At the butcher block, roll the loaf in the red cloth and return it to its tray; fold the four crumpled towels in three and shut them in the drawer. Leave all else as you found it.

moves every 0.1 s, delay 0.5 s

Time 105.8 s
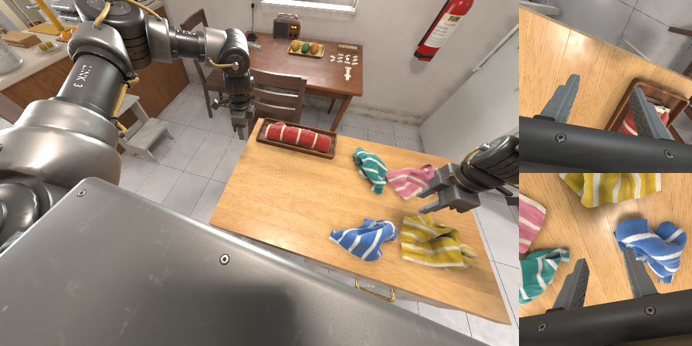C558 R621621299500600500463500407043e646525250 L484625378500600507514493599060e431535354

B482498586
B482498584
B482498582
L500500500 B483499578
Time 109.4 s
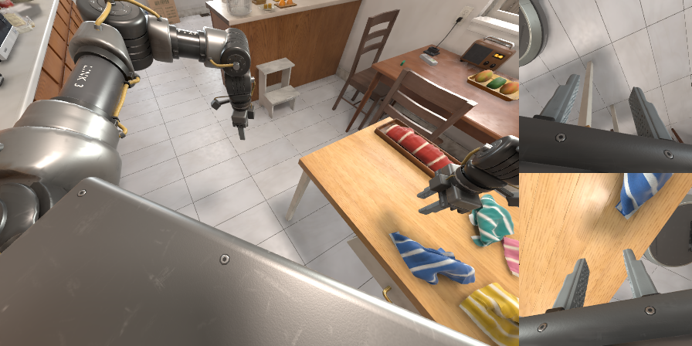C557 R621621298500600500463500407043e646526250 L485625378501600507514493599060e431535354

B478502419
B479502423
B480501430
B482501437
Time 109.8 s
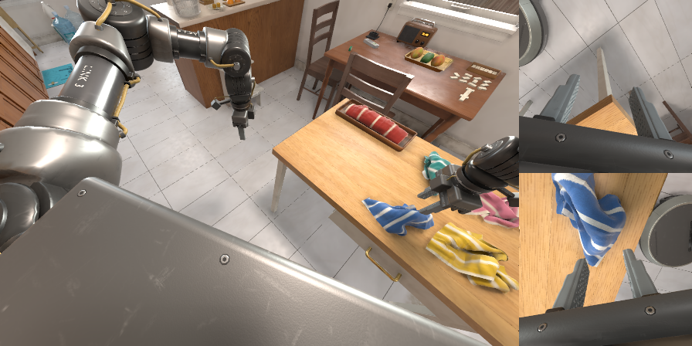C558 R621621298500600500463500407043e646525249 L485625378501600507514493599060e431535354

L498500501 B485501445
B488501453
R499500502 B490501465
L499501501 B493500476
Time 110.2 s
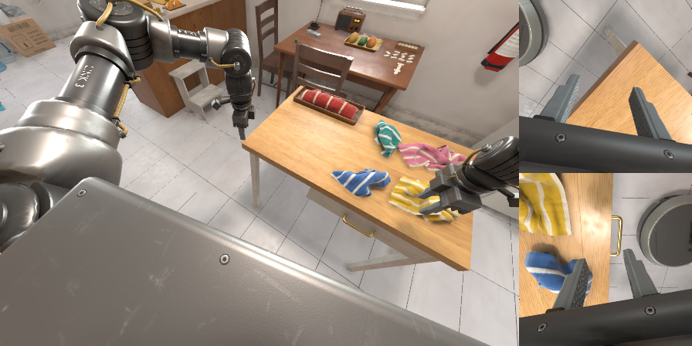C558 R621621298500600500463500407043e646526249 L485625378500600507514493599060e431535354

L498500500 B497500488
R498499502 L497500500
hold
L499501501
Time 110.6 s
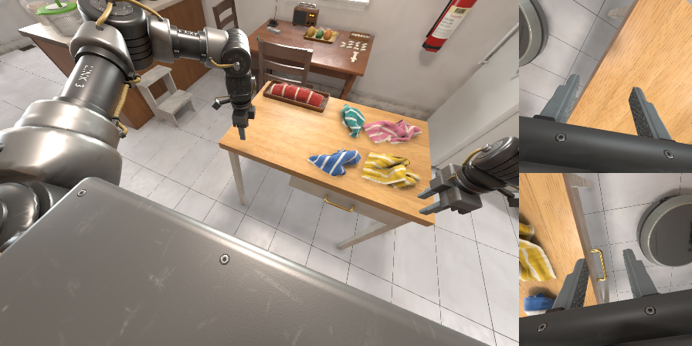C557 R621621298500600500463500407043e646526249 L485625378500600507514493599060e431535355

hold
hold
hold
R500500500
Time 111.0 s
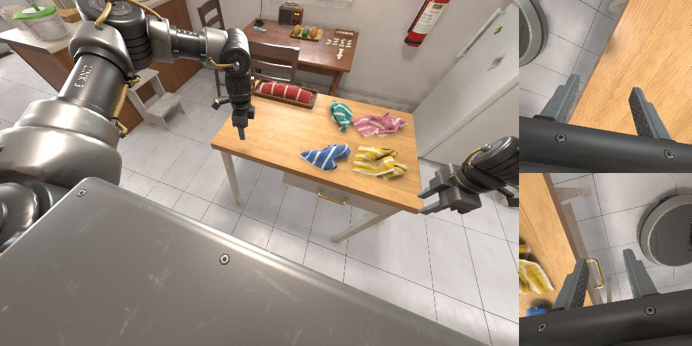C557 R621621298500600500463500407042e646526250 L485625378500600507514493599060e431535355

hold
hold
hold
R499502499
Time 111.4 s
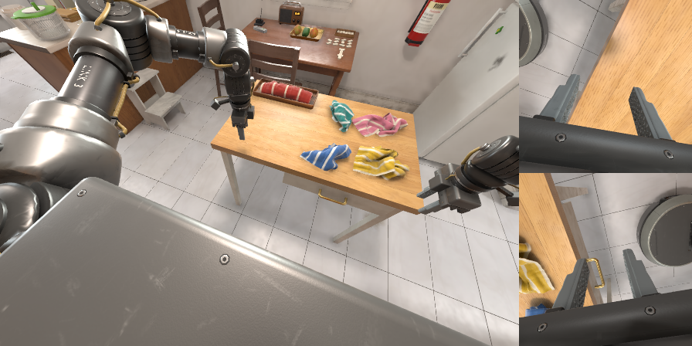C558 R621621299500600500463500407042e646525250 L485625378501600507514493599060e431535354

R491512500503500499500
R483523501505500498497
R478530502507500497500
R477531503508500497500
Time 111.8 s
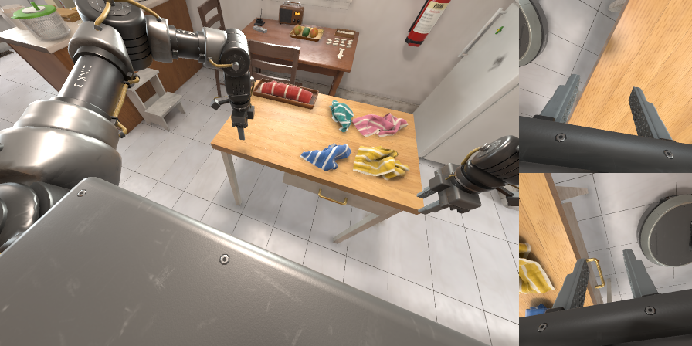C558 R621621298500600500463500407042e646525249 L485625378501600507514493599060e431535354

R478531504508500497500
R478530504508500497500
R479528505507500497500e493519518
R479527506507500497500e490519521
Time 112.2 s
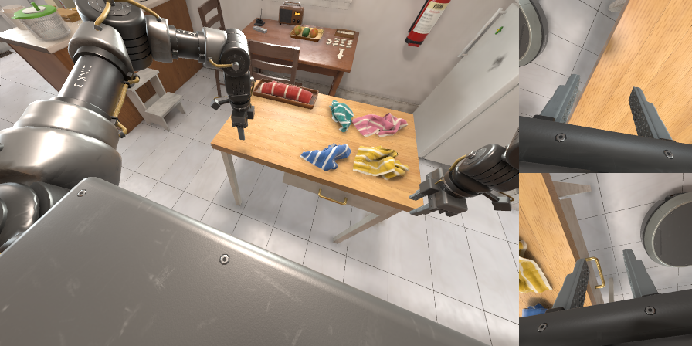C558 R617627299502600504463504407043e646528251 L485625378501600507514493599060e431535354

R479525507507500497497e490522519
R479525507508500497500e492533515
R480524507508500498500
R481523508508500498500
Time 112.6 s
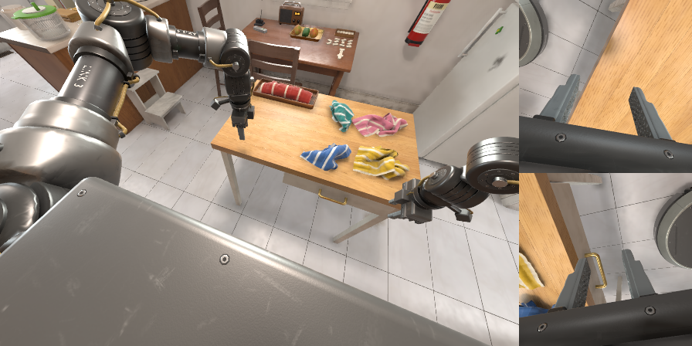C558 R609639300506599514463515408040e645536257 L485625378501600507514493599060e431535354

R481521510508500497500
R481521511508500496500
R482519512508500497500
R482519512508500497500
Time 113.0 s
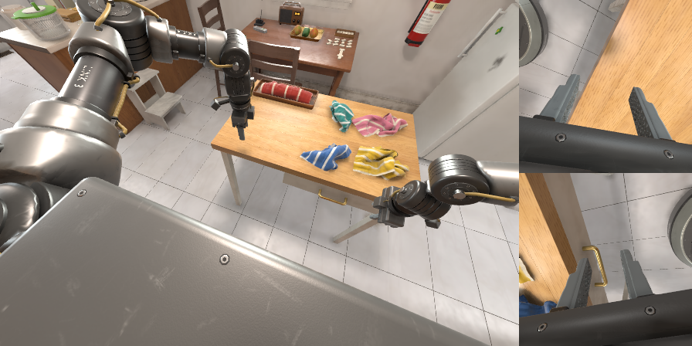C558 R601649303510597524464525410036e641546264 L485625378501600507514493599060e431535354

R483518513509500497500
R483518513509500496500
R484516515509500496500
R484515516508500497500
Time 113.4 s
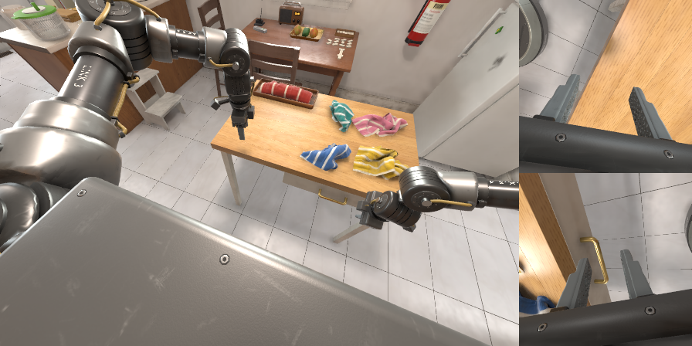C558 R593657307514593533465536413037e636556271 L485625378501600507514493599060e431535354

R484514517508500497500e480519512
R485513516508500497500e480517512
R490508510
hold
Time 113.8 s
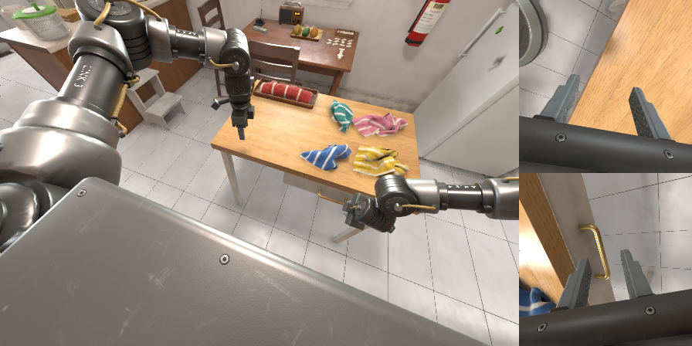C558 R587664312518588544467547418037e629566277 L485625378500600507514493599060e431535354

R500500501501500500500
hold
hold
hold
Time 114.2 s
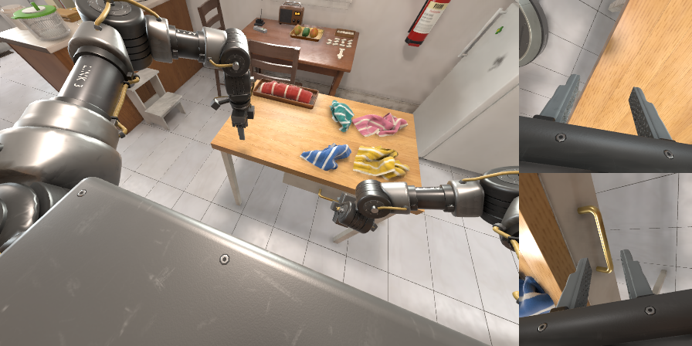C558 R581669318521583552469557424037e621573282 L485625378501600507514493599060e431535354

R501505504
R502511509500500500497e501507496
R503515511e501509495
R503514511e500508496
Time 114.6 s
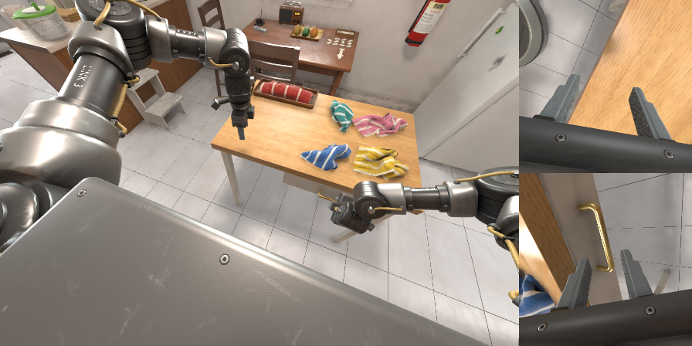C558 R581670319522582553469558424037e620575282 L485625378501600507514493599060e431535354

R502513510e501509495
R502513509e502512493
R502512508e501511494
R503511508
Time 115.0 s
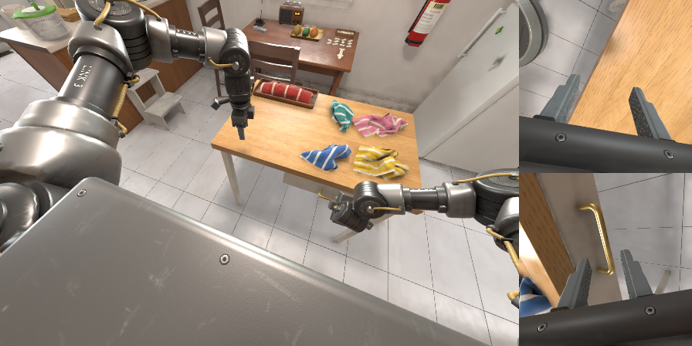C558 R582673322522582553469557424033e621577281 L485625378501600507514493599060e431535354

R503511508
R503511508
R502510507
R502509506e499508497
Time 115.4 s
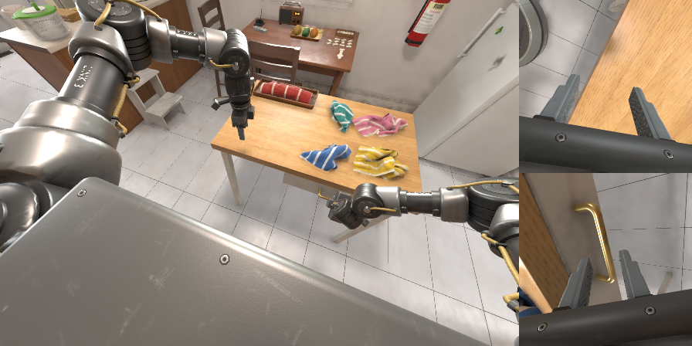C558 R582678325522582553469558424034e621580280 L485625378501600507514493599060e431535354

R502509506e500510495
R503509505e501510494
R503508505
R502507504
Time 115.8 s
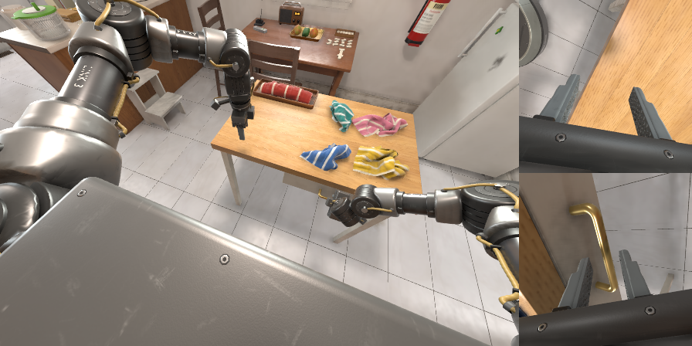C558 R584682328522582553469558424034e620582279 L485625378501600507514493599060e431535354

R501504503
R500502501
hold
hold
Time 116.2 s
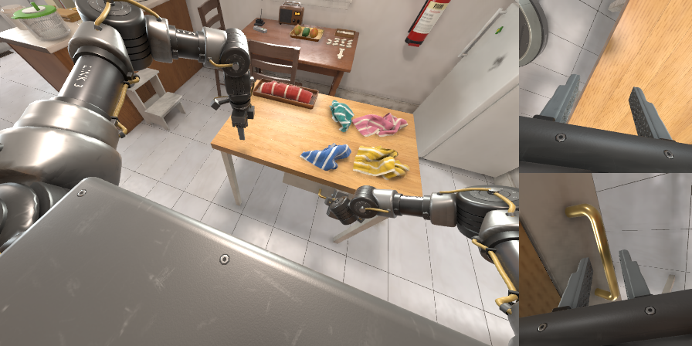C558 R584686330522582553469558424034e619585278 L485625378501600507514493599060e431535354

hold
R500499500500500500467
hold
hold
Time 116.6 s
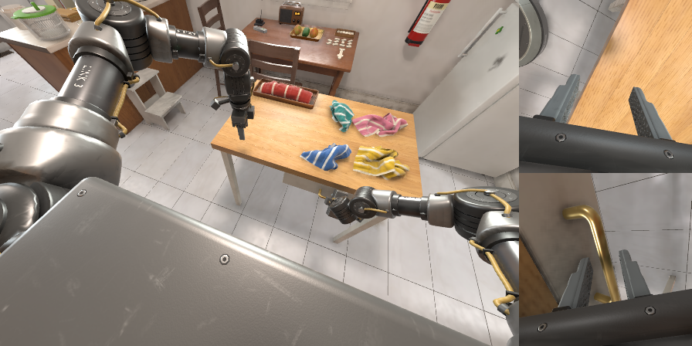C558 R585687331521582553469558424034e619586278 L485625378501600507514493599060e431535354

R500500500
hold
hold
hold
hold
